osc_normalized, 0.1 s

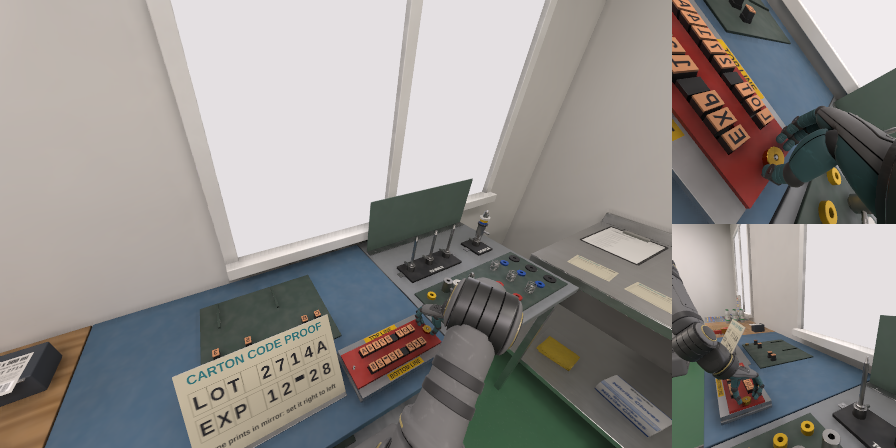R 345 -367 48, 1 -1 -100, 98 19 1, 32, tips 13 17 105, 18 61 105, 3 60 105. Base. Head -26 31. Camera 20 118 742, 77 -38 -52, -45 -90 0

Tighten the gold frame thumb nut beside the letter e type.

[-0.002, -0.003, -0.001, 0.000, 0.001, 0.315, 0.20, 0.000, 0.000, 0.000, 0.000, 0.000, 0.000, 0.000, 0.000, 0.000, 0.000, 0.000, 0.000, 0.000, 0.000]
